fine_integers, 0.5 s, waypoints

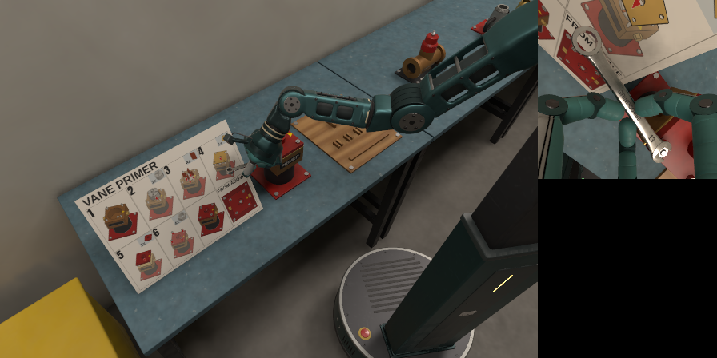R 225 547 157, 28 23 -93, 77 -64 7, 12, tips 0 -12 135, 15 9 137, -12 7 135. Base. Camera -452 591 950, 62 -8 -78, -15 -99 -2
22504,54692,15718,-27068,-12965,-5501,1215,0,-1245,13465,1497,864,13735,-1159,669,13495,0,0,0

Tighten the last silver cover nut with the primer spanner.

21742,55793,15718,-26935,-12923,-6240,0,0,-1159,13406,893,562,13322,-913,500,13380,10,0,-5
